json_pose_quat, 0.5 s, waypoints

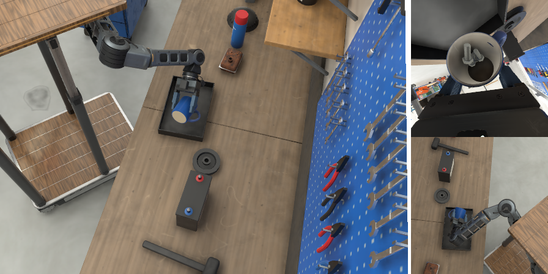R 446 -592 121, -61 -63 -48, 54 -77 33, 76. Camera -25 -1381 1564, 29 38 -88, 85 -52 6
{"arm": {"position": [0.446, -0.592, 0.121], "rotation": [0.284, 0.840, 0.179, -0.425], "gripper": 0.076}}

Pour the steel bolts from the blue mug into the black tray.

{"arm": {"position": [0.446, -0.593, 0.122], "rotation": [0.281, 0.773, 0.257, -0.507], "gripper": 0.066}}
